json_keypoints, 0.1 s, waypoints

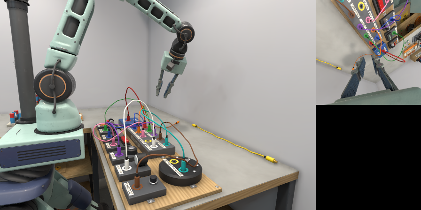R 451 86 219, -9 51 -86, -93 28 26, 26. Base. Camera 86 -690 309, 40 90 -17, 92 -40 1
{"arm": {"points": [461.7, 25.4, 321.9, 472.6, 80.1, 213.2, 430.2, 92.7, 224.9]}, "base": [0.0, 0.0, 0.000]}

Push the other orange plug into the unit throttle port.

{"arm": {"points": [470.3, 50.8, 327.2, 488.0, 98.7, 216.2, 455.3, 126.3, 232.4]}, "base": [0.0, -0.5, 0.000]}
